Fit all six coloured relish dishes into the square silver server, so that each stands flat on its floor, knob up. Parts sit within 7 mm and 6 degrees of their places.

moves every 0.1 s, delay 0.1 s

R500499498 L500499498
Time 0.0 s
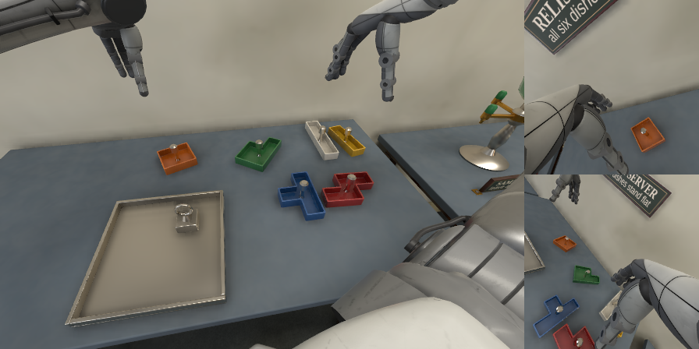C544 R546544358500600500446500584104t509490633i525612635m507613635r489613631e628544324 L437548374500600500554500416104t509510633i525388635m506387635r489387631e395524286 E468544

B498497499
B494491497
B488482494
B482472491
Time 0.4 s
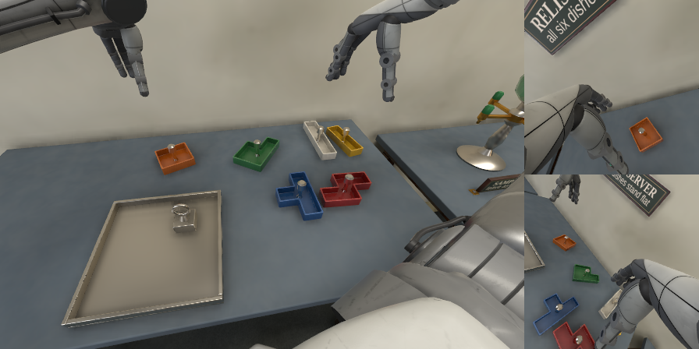C544 R547544357501600500446500584104t509490633i525612635m507613635r489613631e628544324 L437549374500600500554500416104t509510633i525388635m506387635r489387631e396524286 E468544

B476463488
B471456486
L501499499 B467450484
B464446483
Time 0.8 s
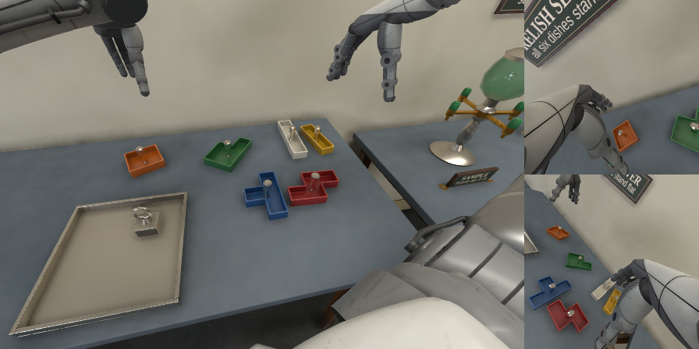C545 R547544357500600500446500584104t509490633i525612635m507613635r489613631e625545325 L437548374500600500554500416104t509510633i525388635m506387635r489387631e393524285 E468544

B462443481
B461442481
B462443481
B464445482
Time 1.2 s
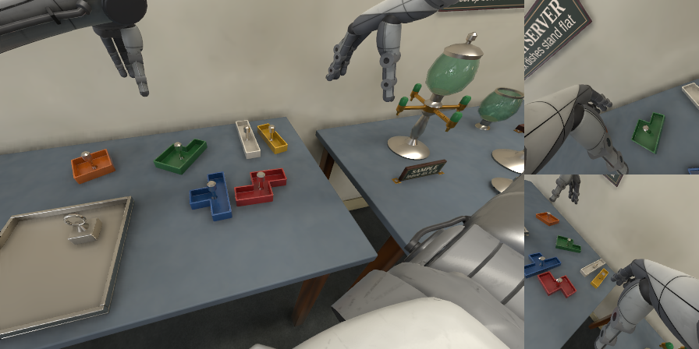C545 R546544357500600500446500584104t509490633i525612635m507613635r489613631e623544325 L437548374500600500554500416104t509510633i525388635m506387635r489387631e391524285 E468544

B466449483
B469454485
B474461487
B479468489
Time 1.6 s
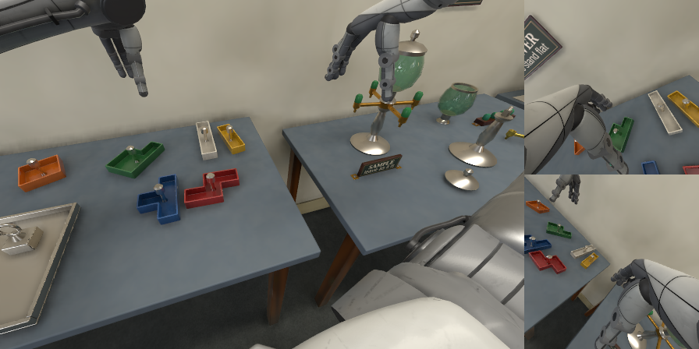C545 R546544357500600500446500584104t509490633i525612635m507613635r489613631e627544324 L436548374499600500554500416104t509510633i525388635m506387635r489387631e394524285 E468544

B485477492
B492487496
hold
hold
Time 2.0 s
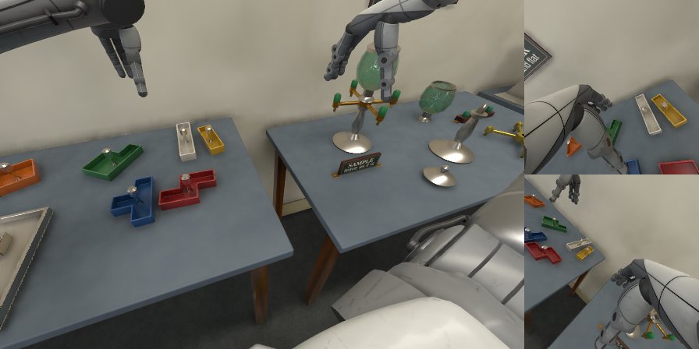C544 R545544358500600500446500584104t509490633i525612635m507613635r489613631e626543324 L436548374499600500554500416104t509510633i525388635m506387635r489387631e394525285 E468544

hold
hold
hold
hold
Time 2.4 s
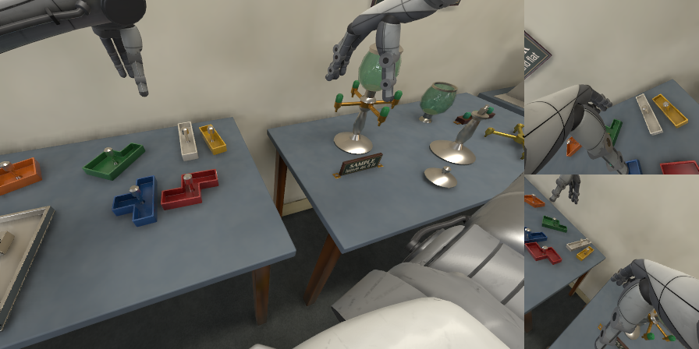C544 R546544357501600500446500584104t509490633i525612635m507613635r489613631e628544324 L437548374500600500554500416104t509510633i525388635m506387635r489387631e396524286 E468544

hold
hold
L499499498 E505499
E525496
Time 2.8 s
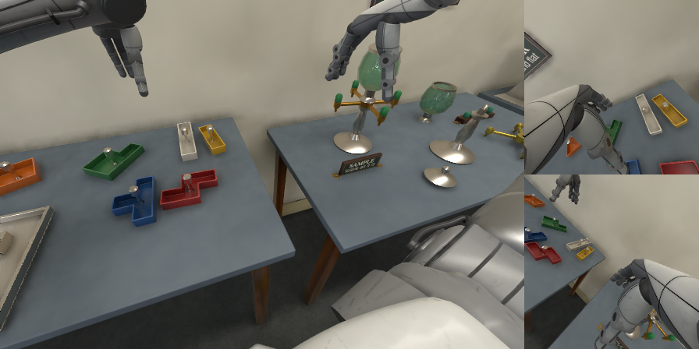C544 R546544357500600500446500584104t509490633i525612635m507613635r489613631e628544324 L437548374500600500554500416104t509510633i525388635m506387635r489387631e396524286 E468544

E557491
E592485
E618480
E630478
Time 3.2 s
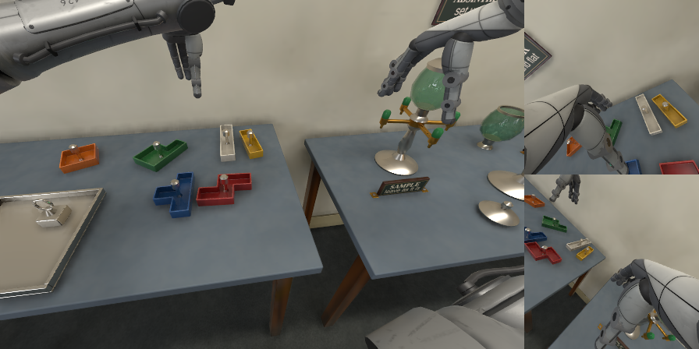C542 R575544343500600500468500595104t509490633i525612635m507613635r489613631e646545291 L473549386500600500532500405104t509510633i525388635m506387635r489387631e411525310 E482542

E624479
E602483
E567489
hold
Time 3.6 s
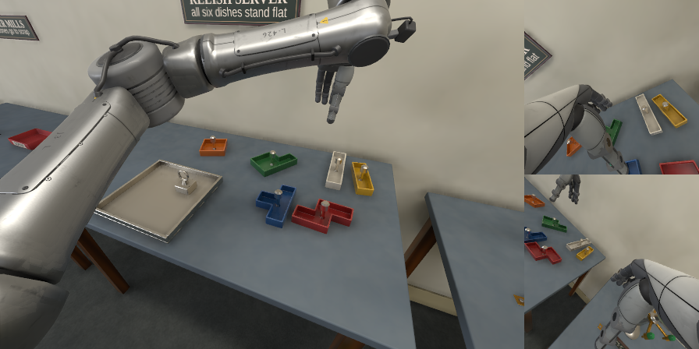C538 R616546299500600500513500599104t509490633i525612635m507613635r489613631e657546221 L543550383500600500487500401104t509510633i525388635m506387635r489387631e454526342 E508537

hold
hold
hold
hold
hold
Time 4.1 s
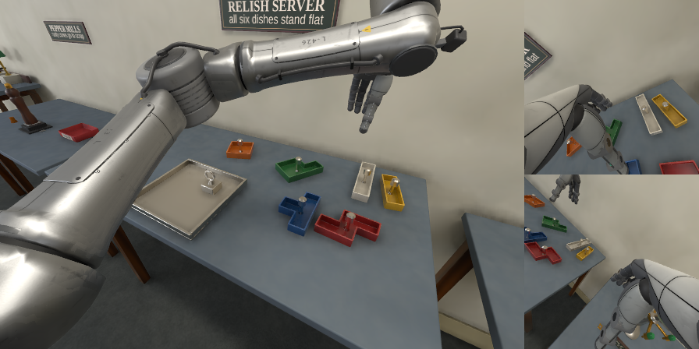C537 R623546285500600500525500597104t509490633i525612635m507613635r489613631e654546202 L561551377500600500475500403104t509510633i525388635m506387635r489387631e468527347 E515536

L500499499t500499500i500501500m500501500r500501500
L502499500500502500500t501496501i500504501m500505500r500505500
L506501501500504500500t501493500i500507500m500508500r500508500
L511504502500507500500t501491500i500509500m500510500r500510500
L518511504500510500500t502490500i500510500m500510500r500510500
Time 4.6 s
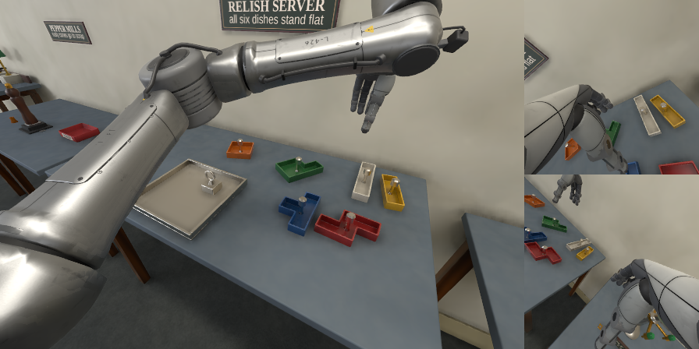C537 R623546285500600500525500597104t509490633i525612635m507613635r489613631e654546202 L563551377499600500471500404093t510504634i525394636m506394635r489394631e469527347 E515536

R499499499 L523518506500513499500t502490500i500510500m500510500r500510500
L526526507500514499500t502489500i500510500m500511500r500510500
L527532507500515499500t502489500i500510500m500511500r500510500
L528533507501516499500t502489500i500511500m500511500r500511500
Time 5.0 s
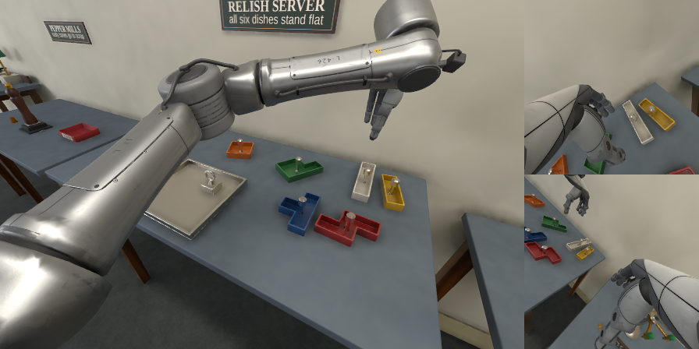C537 R623546285500600500525500597104t509490633i525612635m507613635r489613631e654546202 L573560380499600500454499411067t512491634i525407635m506408635r489407631e474532347 E515536

L528534507501516499500t502490500i500511500m500510500r500511500
L528534507500515499500t500499500i500501500m500501500r500506500
L528534507500515499500t500489499i500506499m500503499r500505500
L528534507500516499500t500500501i500503500m500503500r500502500e523518491
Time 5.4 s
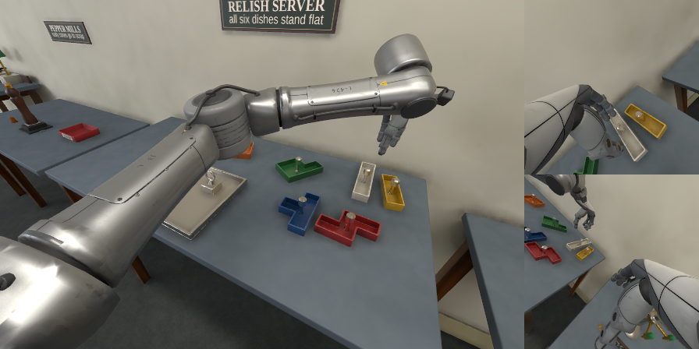C537 R623546285500600500525500597104t509490633i525612635m507613635r489613631e654546202 L586574383499600500435499424049t513482634i525416636m506416635r489418631e482541346 E515536

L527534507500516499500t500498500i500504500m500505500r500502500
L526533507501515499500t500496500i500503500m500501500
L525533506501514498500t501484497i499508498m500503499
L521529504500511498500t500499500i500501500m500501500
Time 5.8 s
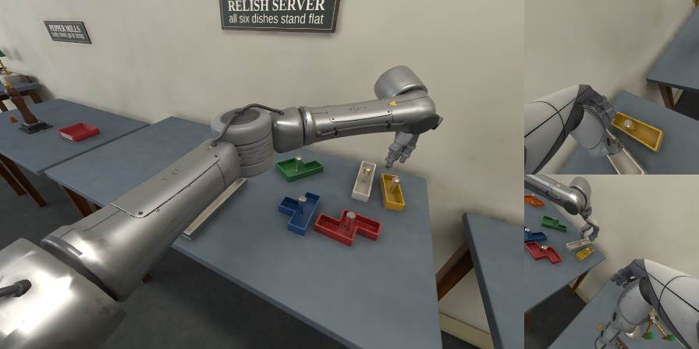C537 R623546285500600500525500597104t509490633i525612635m507613635r489613631e654546202 L597588387499600500420499440038t514476634i525422635m506420635r489420631e493548341 E515536

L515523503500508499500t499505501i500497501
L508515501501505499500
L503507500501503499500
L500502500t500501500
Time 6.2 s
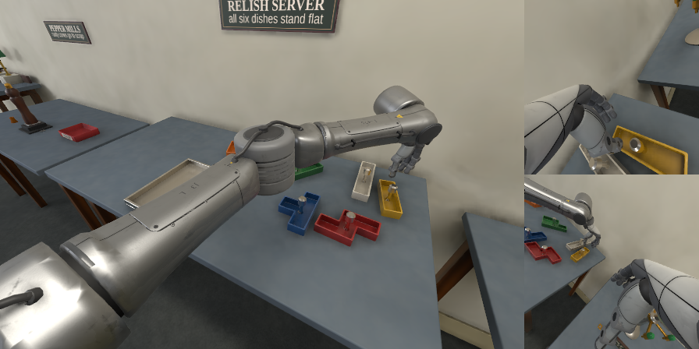C537 R623546285500600500525500597104t509490633i525612635m507613635r489613631e654546202 L603597388500600500414500449038t514476634i524422636m506421635r489420631e502553336 E515536

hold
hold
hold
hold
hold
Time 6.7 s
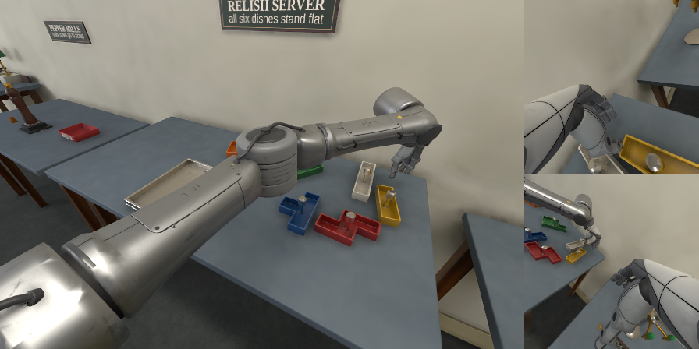C537 R623546285500600500525500597104t509490633i525612635m507613635r489613631e654546202 L604597389500600500413500450040t514477634i524421636m506421635r489420631e503554335 E515536

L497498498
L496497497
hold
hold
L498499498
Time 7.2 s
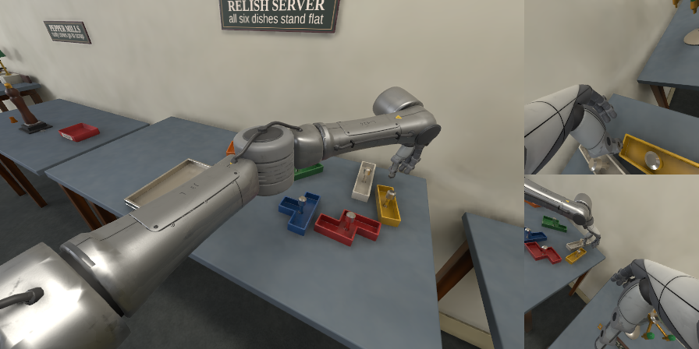C537 R623546285500600500525500597104t509490633i525612635m507613635r489613631e654546202 L603597388500600500414500450040t514477634i524421636m506421635r489420631e502554336 E515536

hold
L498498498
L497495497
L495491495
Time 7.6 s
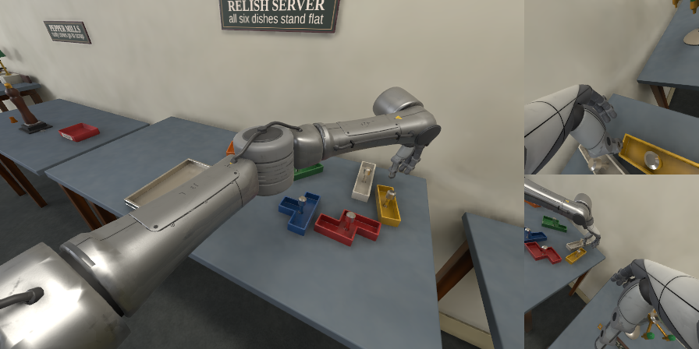C537 R623546285500600500525500597104t509490633i525612635m507613635r489613631e654546202 L603597388500600500414500450040t514477634i524421636m506421635r489420631e502554336 E515536

L491486489
L487484483500501500500
L483490477e474496515
L481499474500501500500e473502515
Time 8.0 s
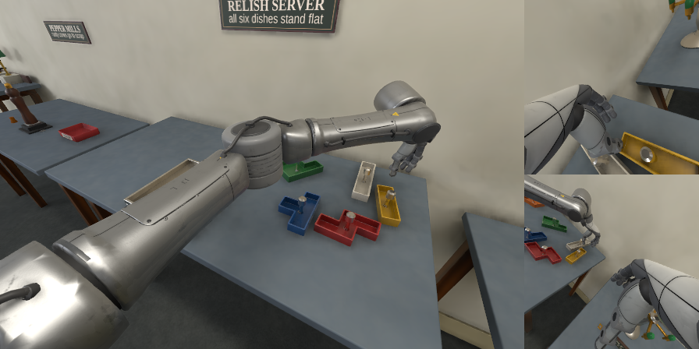C537 R623546285500600500525500597104t509490633i525612635m507613635r489613631e654546202 L601593385500600500413500450040t514477634i524421636m506421635r489420631e496553340 E515536

L483509475
L486513480499501500500
L491512487
L495506494
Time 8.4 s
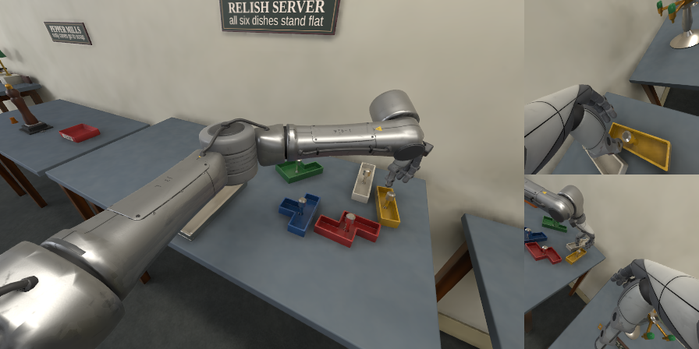C537 R623547285500600500525500597104t509490633i525612635m507613635r489613631e654547202 L595596375500600501413501451040t514477634i524421636m506421635r489420631e485556345 E515536

L497503497
hold
hold
hold
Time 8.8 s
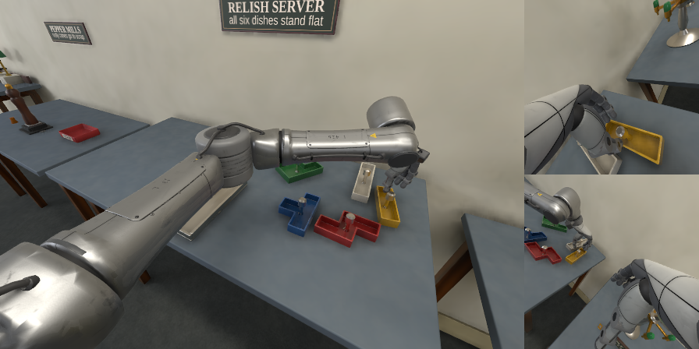C537 R623547285500600500525500597104t509490633i525612635m507613635r489613631e654547202 L593598373500600500413500451040t514477634i524421636m506421635r489420631e483558346 E515536

hold
hold
L500499500
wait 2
Lt500499500i500501500
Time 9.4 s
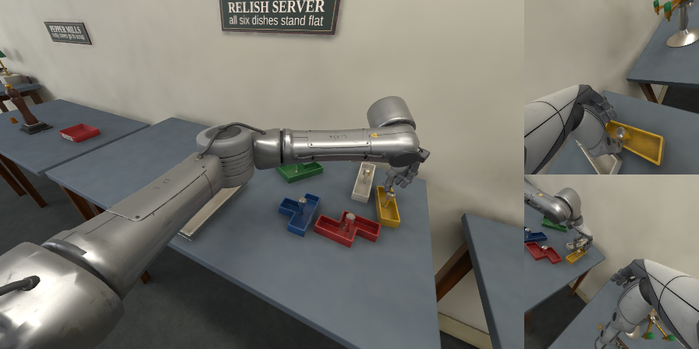C537 R623547285500600500525500597104t509490633i525612635m507613635r489613631e654547202 L594598373500600500413500451040t514477634i524421636m506421635r489420631e484558346 E515536

L498503499t501496500i500505500m500503500r500504500
L499508499t501495500i500506500m500504500r500505500
L499513499t501495500i500506500m500504500r500505500
L499516500t501496500i500506500m500504500r500505500
L498515499t501496500i500506500m500504500r500505500
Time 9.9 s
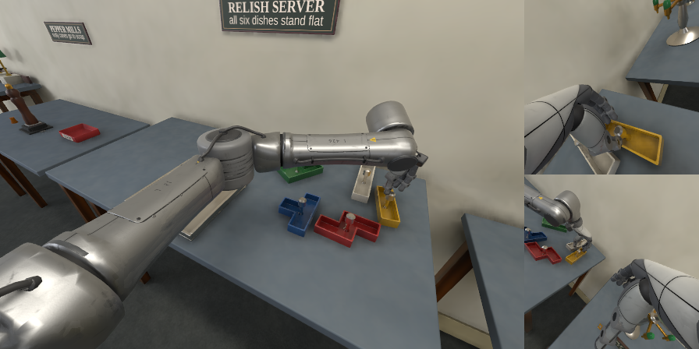C537 R623547285500600500525500597104t509490633i525612635m507613635r489613631e654547202 L594602373500600500413500452030t515472634i524427636m506425635r489425631e484560346 E515536

L499511499t501496500i500506500m500504500r500505500
L499505499t501496500i500506499m500504500r500505500
Lt501496500i500506499m500504500r500505500
Lt500501500i500501500m500504500r500505500
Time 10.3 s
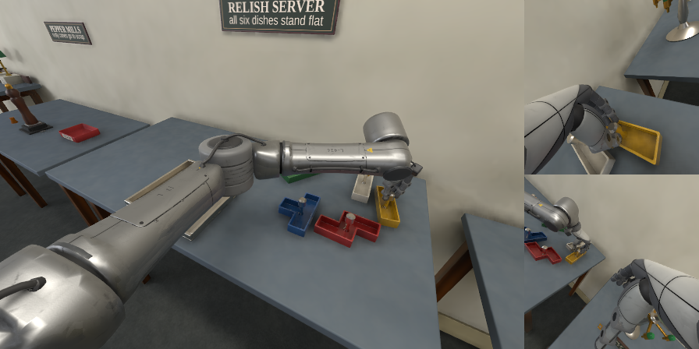C537 R623547285500600500525500597104t509490633i525612635m507613635r489613631e654547202 L594607374500600500413500451019t515468634i525434636m506430635r489432631e484563345 E515536

Lt500501500m500505500r500505500
Lm500505500r500505500
Lm500505500r500505500
Lt500498500i500501500m501500500
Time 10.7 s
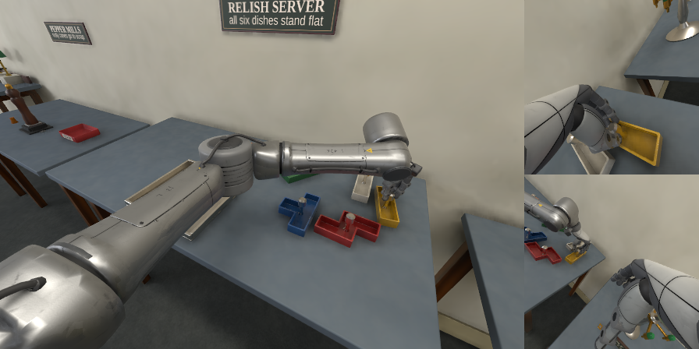C537 R623547285500600500525500597104t509490633i525612635m507613635r489613631e654547202 L594607374500600500413500451018t515469635i525435636m506435635r489437631e484563345 E515536

Lt501488497i499507498m500501499
Lt502481495i499510497m500503498
Lt501485496i499508497
Lt502482494i499511496m500506497
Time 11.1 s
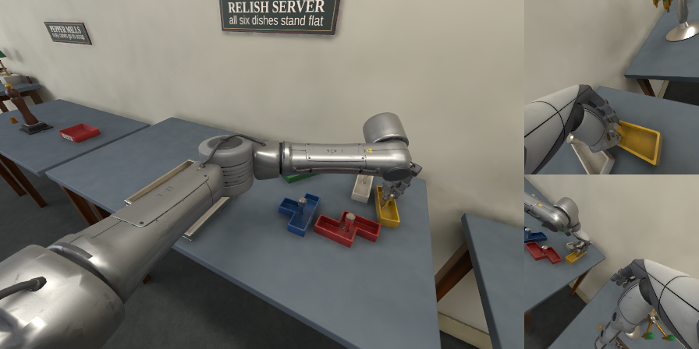C537 R623547285500600500525500597104t509490633i525612635m507613635r489613631e654547202 L594607374500600500413500451014t516466634i525436636m507436635r489441631e484563345 E515536

Lt502481493
Lt502480494i498513496m499507498r500501500
Lt502481494
Lt502481494m499507497
